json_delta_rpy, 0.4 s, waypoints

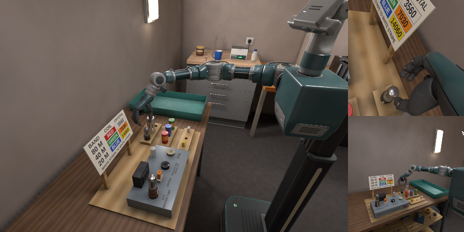R 701 -14 136, -11 14 -98, 76 65 1, 40, tips 15 19 124, 24 74 126, 6 74 125, -10 40 66, -21 39 59. Base. Camera 397 721 668, 17 -83 -54, -98 -20 0

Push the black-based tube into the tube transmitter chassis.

{"arm": {"position": {"x": -6.2, "y": 2.1, "z": -24.8}, "rotation": {"roll": 0.0, "pitch": 0.0, "yaw": -0.1}, "grip": 0.43, "thumb": {"thumb_x": 0.1, "thumb_y": 0.1, "thumb_z": 0.0}, "index": {"index_x": 0.0, "index_y": 0.1, "index_z": 0.0}, "middle": {"middle_x": -0.5, "middle_y": 0.0, "middle_z": 0.3}, "ring": {"ring_x": -0.1, "ring_y": -0.1, "ring_z": -0.1}, "little": {"little_x": 0.3, "little_y": 0.1, "little_z": 0.1}}, "base": {"forward": -0.1, "left": 0.0, "turn_left": 0.0}}
